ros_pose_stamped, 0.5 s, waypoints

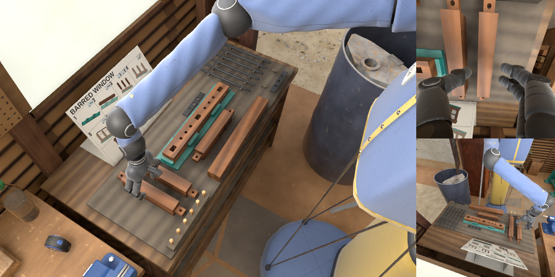R 768 194 132, -1 -1 -100, 13 99 -1, 60, tips 0 -42 176, 15 40 178, -15 40 178. Base. Camera 345 605 1239, 22 -51 -83, -91 -41 0
pose: {position: {x: 0.7681, y: 0.1944, z: 0.1322}, orientation: {x: -0.063, y: -0.998, z: 0.003, w: 0.004}}
gripper: {position: 0.0595}
thumb: {thumb_x: 0.0000, thumb_y: -0.0417, thumb_z: 0.1763}
index: {index_x: 0.0152, index_y: 0.0403, index_z: 0.1779}
middle: {middle_x: -0.0152, middle_y: 0.0403, middle_z: 0.1780}
base: {forward: 0.0000, left: 0.0000, turn_left: 0.000}

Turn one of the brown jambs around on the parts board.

pose: {position: {x: 0.7689, y: 0.1920, z: 0.0686}, orientation: {x: -0.063, y: -0.998, z: 0.003, w: 0.002}}
gripper: {position: 0.0600}
thumb: {thumb_x: 0.0000, thumb_y: -0.0420, thumb_z: 0.1763}
index: {index_x: 0.0152, index_y: 0.0410, index_z: 0.1781}
middle: {middle_x: -0.0152, middle_y: 0.0407, middle_z: 0.1776}
base: {forward: 0.0000, left: -0.0001, turn_left: 0.000}
